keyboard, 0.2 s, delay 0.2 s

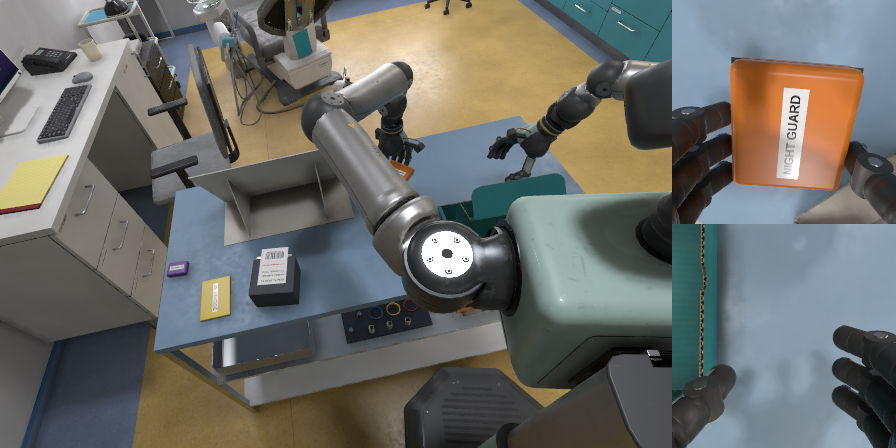R 379 763 757, -45 88 12, -17 -22 96, 65, tips 0 -42 145, 23 41 146, 0 40 147, -23 41 146. L 72 789 816, 0 100 2, -61 2 -79, 70, tips 0 48 145, 23 -40 146, 0 -40 147, -23 -40 146. Base. Camera 893, -10 78 61, 99 13 0

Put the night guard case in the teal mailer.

L> d33 r3 s23 e6 x15
